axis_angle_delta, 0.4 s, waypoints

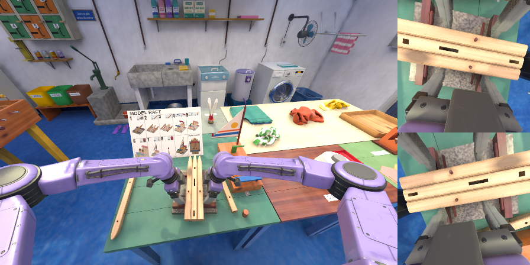R 434 -51 61, 1 30 -95, 100 -3 0, 85. L 437 60 62, -1 -30 -95, -100 3 0, 84. Base. Head -2 39. Camera 136 -3 655, 77 -3 -63, -4 -100 0

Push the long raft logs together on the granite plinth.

right position: 0.0 -1.7 2.8; rotation: 0.91 -0.15 -0.39 3.7
left position: 0.0 1.3 2.4; rotation: -0.30 -0.26 -0.92 5.0
base: 0.0 0.0 0.0
